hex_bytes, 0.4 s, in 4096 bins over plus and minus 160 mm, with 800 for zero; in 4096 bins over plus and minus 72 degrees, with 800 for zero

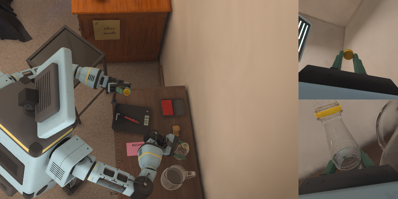R 341 1661 390, 90 34 -27, -28 0 -96, 62. L 9 1405 623, 34 -77 -54, 94 27 20, 31. Camera 1754, 8 92 38, 100 -9 0

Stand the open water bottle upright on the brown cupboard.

8007FF7FF80080080026D7FF7FF7FF800800800C57
